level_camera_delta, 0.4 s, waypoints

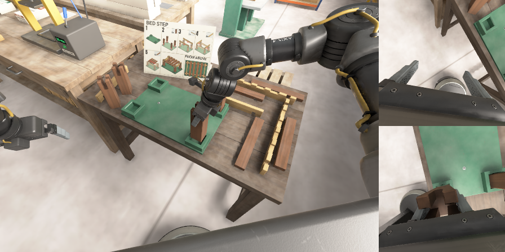R 35 524 433, -26 95 15, 50 0 87, 54. L -437 443 281, -9 94 33, 96 0 26, 110. Base. Head -10 53. Camera 698, 0 80 60, 100 0 0

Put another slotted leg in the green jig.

R500520500500500500485 L500499499500500500500 B500500500
